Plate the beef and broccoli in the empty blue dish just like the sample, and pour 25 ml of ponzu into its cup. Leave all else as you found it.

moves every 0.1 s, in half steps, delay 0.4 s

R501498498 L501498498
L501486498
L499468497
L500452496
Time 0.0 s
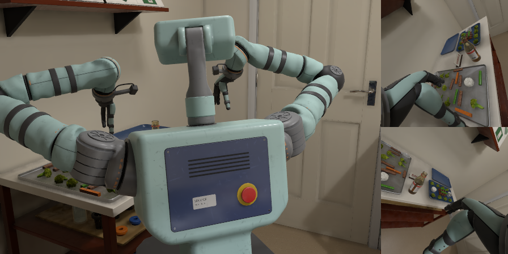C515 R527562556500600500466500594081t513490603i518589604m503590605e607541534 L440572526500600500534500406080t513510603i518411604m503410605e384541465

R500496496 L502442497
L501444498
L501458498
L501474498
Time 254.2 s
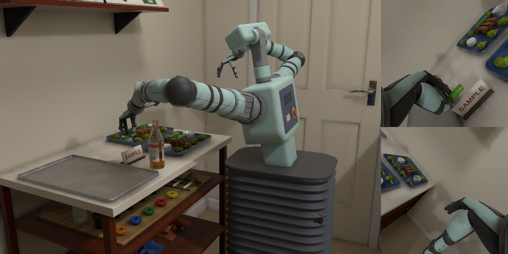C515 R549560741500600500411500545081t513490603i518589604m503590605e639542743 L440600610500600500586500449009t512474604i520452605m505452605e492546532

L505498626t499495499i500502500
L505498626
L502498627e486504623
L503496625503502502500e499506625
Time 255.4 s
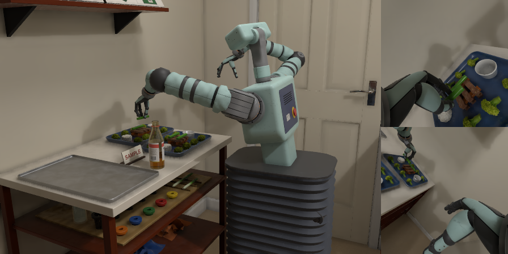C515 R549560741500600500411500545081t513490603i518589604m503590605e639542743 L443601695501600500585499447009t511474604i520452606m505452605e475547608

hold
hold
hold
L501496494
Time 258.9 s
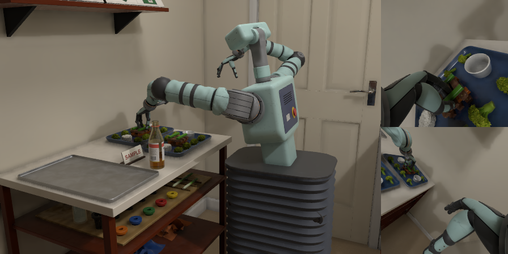C515 R549560741500600500411500545081t513490603i518589604m503590605e639542743 L443615698500600500585500447017t513476605i521446606m505446606e475556613

Rm501500500
Ri502500500m502500500
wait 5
L502472497
L502444492
L498422471e500452479
L494408449e497444452
L489418418
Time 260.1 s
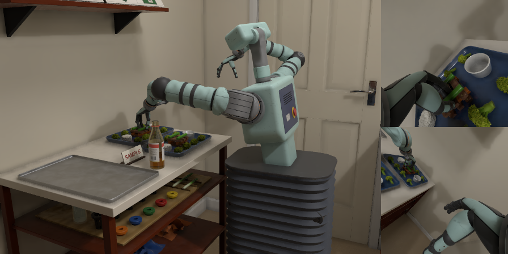C515 R549560741500600500411500545081t513490603i520589604m505590605e639542743 L443615698500600500585500447018t513476605i521446606m505446606e475556613

R499492493 L484436393
R494480483 L483458378498500499500
R484466471499498502500 L482474373
R464468446496496503500 L480488372
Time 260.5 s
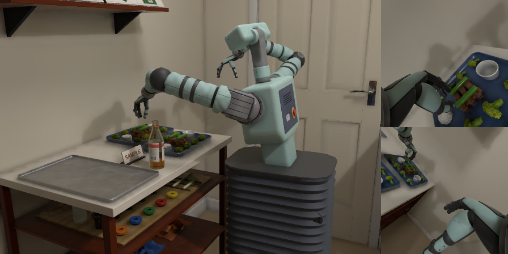C515 R549560741500600500411500545081t513490603i520589604m505590605e639542743 L442598691500600501585501447018t513476605i521446606m505446606e475546606

R447478418492494502500 L480492372
R437490403485490506500 L480496372
R433494398482486508500 L481498370e531506396
R436496398479484509500 L484498369e539506401
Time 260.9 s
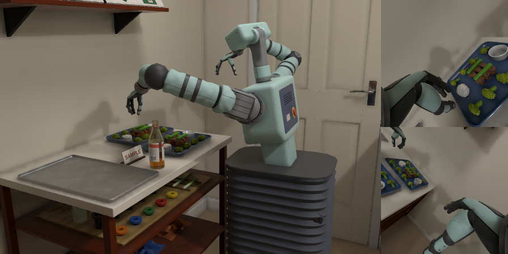C515 R546556736499600499410500544081t513490603i520589604m505590605e635541746 L438590664500600501585501447018t513476605i521446606m505446606e473540581

R437498396477482508500 L484498369e545510408
R436498398477482508500e387504501 L483498371
R433498398477482508500 L482498373
R435502399476482507500 L482498373
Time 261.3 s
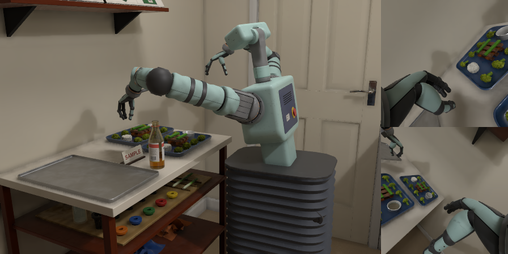C515 R532554715496599488407501537081t513490603i520589604m505590605e610542756 L433589637500600501585501447018t513476605i521446606m505446606e478542556

R434506401476482507500 L482498373
R433506403476482507500 L482496376
R434508401474482506500 L483496378
R434514401475482504500 L486496389
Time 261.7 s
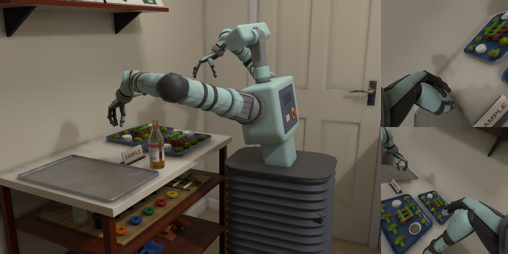C515 R517554692494595471403501523081t513490603i520589604m505590605e584542756 L429590608500600501585500447018t513476605i521446606m505446606e489544536

R433518403475482504500e407548448 L487496404
R434522406476484502500e414558445 L491498426
R434526406474484501500 L495496451
R435532407474482501500 L498496478
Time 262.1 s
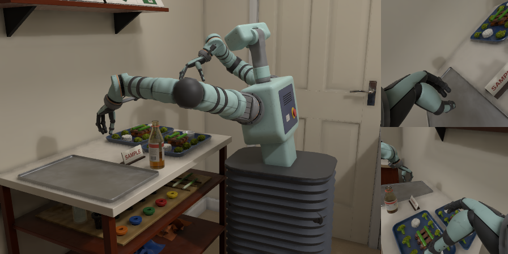C515 R502556669496588453400501510081t513490603i520589604m505590605e560547750 L424590580500600501585500447018t513476605i521446606m505446606e501546524

R436540409474484501500
R437548412475484500500
R439556413475484500500
R443570418475484500500 L504496500
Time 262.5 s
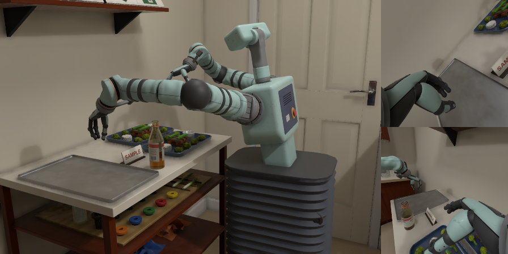C515 R487561646504578438400502496081t513490603i520589604m505590605e541557737 L422590566500600500585500447018t513476605i521446606m505446606e506547520

R447580427476484498500e479592422
R454594440479486497500
R463604452480488498500
R475602467485492498500e506560457
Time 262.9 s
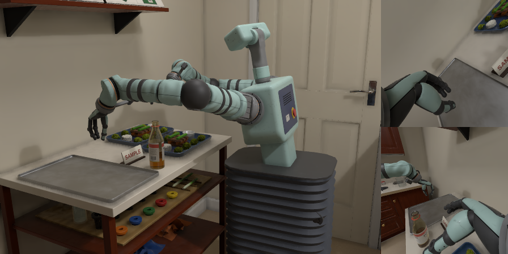C515 R473572625515565426402501482081t513490603i520589604m505590605e529572721 L421590566500600500585500447018t513476605i521446606m505446606e507547520

R485592482491496500500
R493572496
R500548500
R501522503
